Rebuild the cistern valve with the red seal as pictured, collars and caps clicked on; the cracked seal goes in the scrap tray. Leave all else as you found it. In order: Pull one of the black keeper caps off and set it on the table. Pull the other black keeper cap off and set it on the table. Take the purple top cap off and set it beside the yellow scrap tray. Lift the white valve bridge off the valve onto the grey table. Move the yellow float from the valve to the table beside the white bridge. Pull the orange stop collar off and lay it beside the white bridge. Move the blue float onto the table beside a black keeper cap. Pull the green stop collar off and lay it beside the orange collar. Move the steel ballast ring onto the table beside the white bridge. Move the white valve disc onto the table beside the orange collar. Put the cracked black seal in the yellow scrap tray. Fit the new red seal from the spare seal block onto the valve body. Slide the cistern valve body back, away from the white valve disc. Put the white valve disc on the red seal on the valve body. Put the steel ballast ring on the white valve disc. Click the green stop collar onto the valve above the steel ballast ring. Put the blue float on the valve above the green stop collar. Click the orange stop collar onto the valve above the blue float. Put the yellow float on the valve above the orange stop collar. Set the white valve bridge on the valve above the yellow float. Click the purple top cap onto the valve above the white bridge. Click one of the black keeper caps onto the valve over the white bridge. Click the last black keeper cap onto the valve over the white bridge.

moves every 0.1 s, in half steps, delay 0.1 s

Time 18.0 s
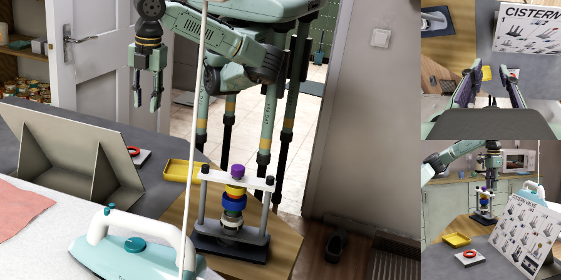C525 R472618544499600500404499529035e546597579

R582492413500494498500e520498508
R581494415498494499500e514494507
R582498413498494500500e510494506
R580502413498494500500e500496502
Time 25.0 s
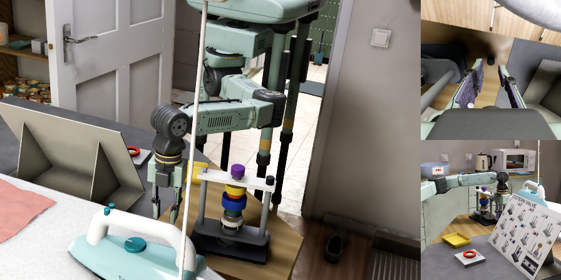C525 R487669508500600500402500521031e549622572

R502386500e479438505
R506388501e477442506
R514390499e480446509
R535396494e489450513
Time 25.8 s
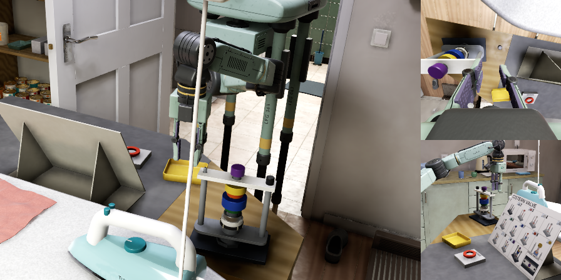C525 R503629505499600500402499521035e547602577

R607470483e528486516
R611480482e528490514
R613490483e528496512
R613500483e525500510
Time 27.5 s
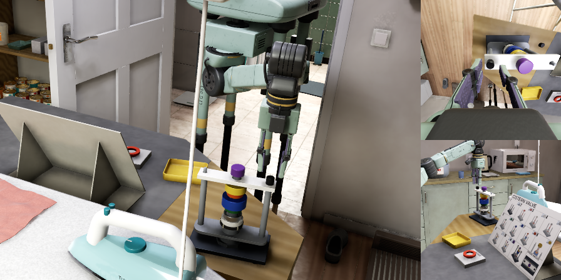C525 R546633499500600500402500521035e561605582

R500528500
R500516500
hold
hold
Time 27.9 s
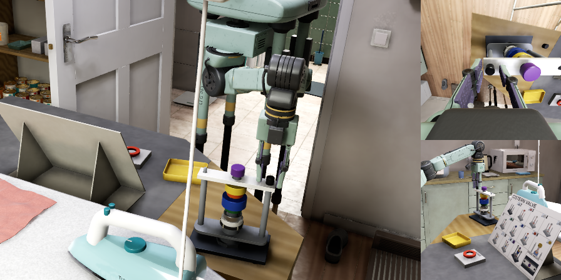C525 R546638499500600500402500521035e563608582

hold
R500500500500500500474
hold
hold
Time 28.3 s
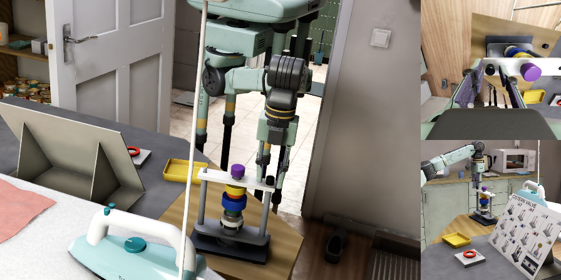C525 R546638499500600500402500521028e563608582

hold
hold
hold
hold
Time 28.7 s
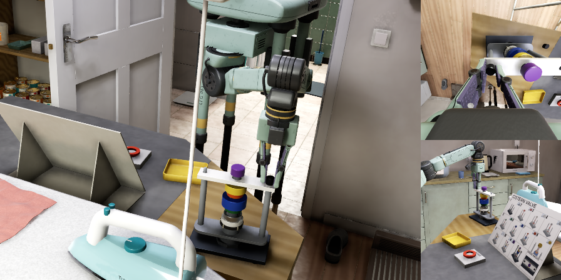C525 R546638499500600500402500521018e563608582

hold
R498494500
R498484500
R498478500
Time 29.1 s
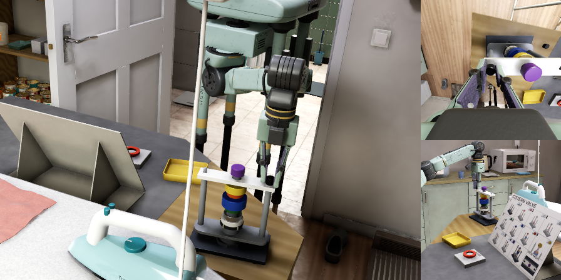C525 R546637499500600500402500521017e562607582

R500486500
hold
hold
R500500500
hold
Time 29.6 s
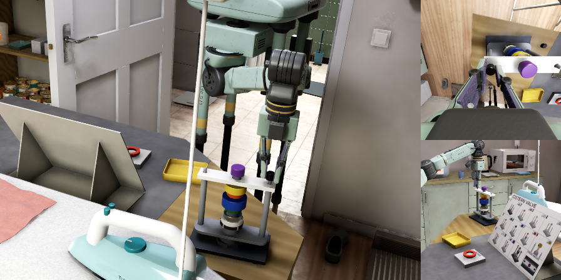C525 R546635499500600500402500521017e562606582

hold
R505484503500494500500
R514472509500488500500
R531482519500480500500e523486517
R545508526500474500500e548498530
R554536530500468500500
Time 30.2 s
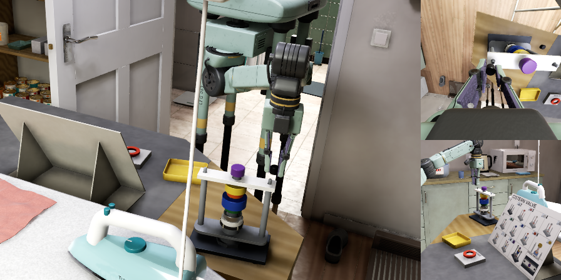C525 R550632501500600500401500511017e566604585

R555554534502464500500
R551566531500462500500
R541572525500464502500
R528580516500468502500e543538525
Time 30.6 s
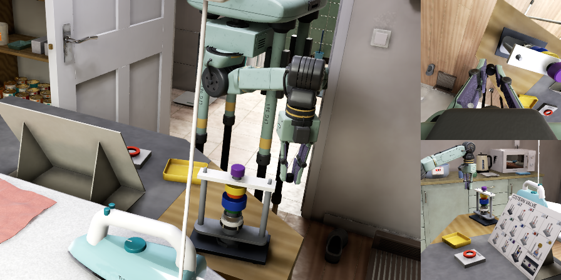C525 R561643508500600499401500485017e580611593

R517588510502472500500
R507596504500482500500
R502604501
R502606500e518550508
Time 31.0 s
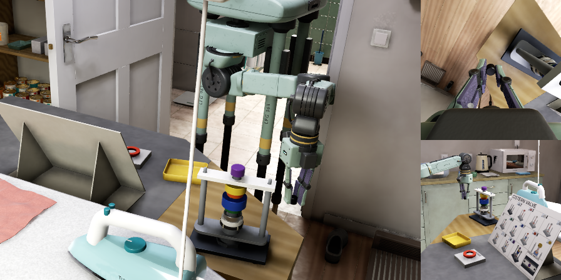C525 R564662510500600500405500469017e586622595

R500602500
R500586500
R500570500
R500544500
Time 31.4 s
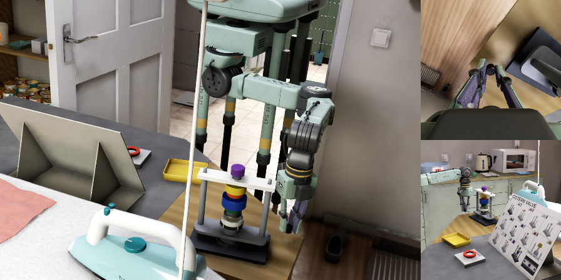C525 R564682509500600500405500469017e588631596

R500524500
R500510500
hold
hold
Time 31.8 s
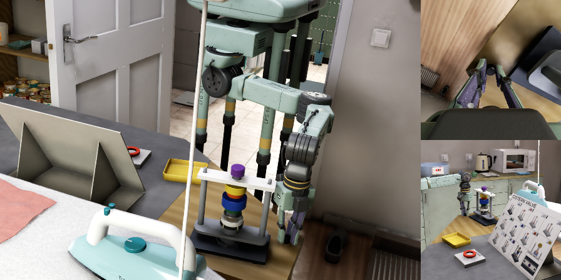C525 R564686509500600500405500469017e588633597

R500502500
R500500500502500500513
hold
hold
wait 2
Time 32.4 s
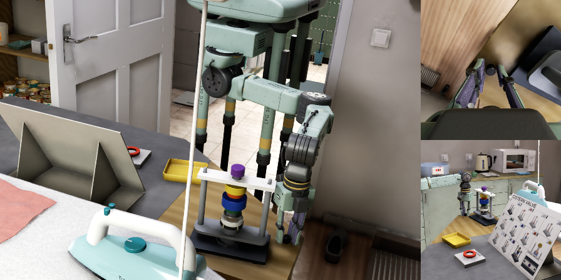C525 R564686509500600501405500469030e587633596

hold
R500494500
R500470500e498478500
R500442500e496464499
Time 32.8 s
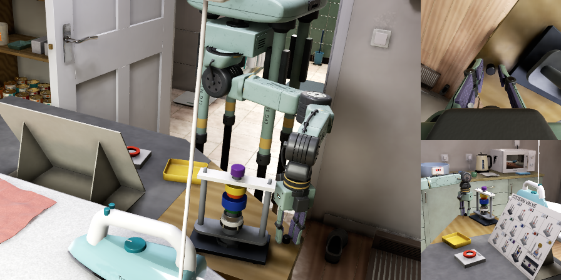C525 R564684509500600500405500469030e587631596

R500410500e491452496
R500390500e489446498
R500384500e482438494
R498378499500502500500
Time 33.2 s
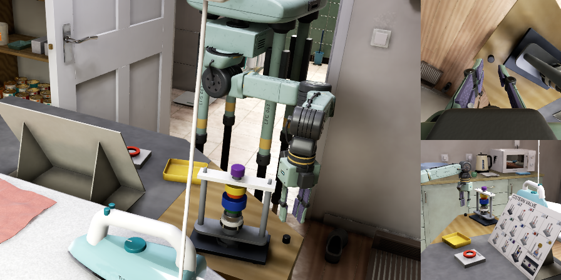C525 R564663509500600500405500469030e585620595

R496380499500510500500
R487384497500520500500
R470390493500528500500e454442480
R448398490500532500518e443442475
